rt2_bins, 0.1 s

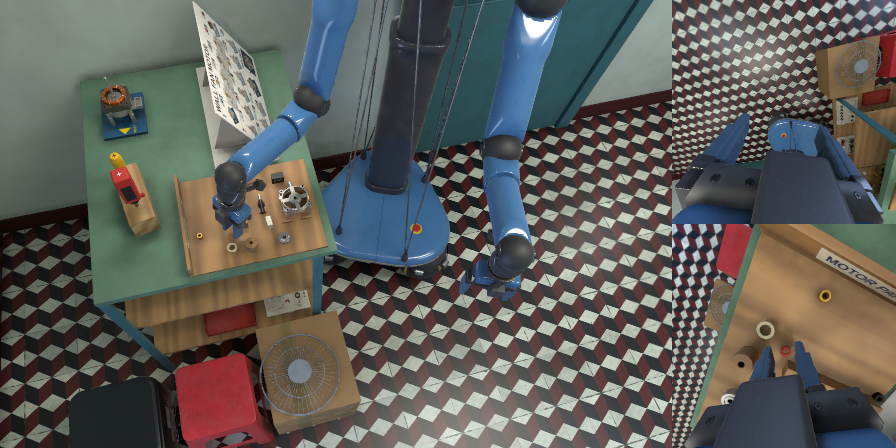R 488 -431 47, 14 -8 -99, -51 -86 0, 31. L 594 231 142, 0 0 -100, 0 -100 0, 94. Base. Camera 1103 -108 1356, -46 -3 -89, -15 99 4

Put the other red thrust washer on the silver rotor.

0 128 128 123 128 128 128 172 128 128 128 128 128 128 0 128 128 128
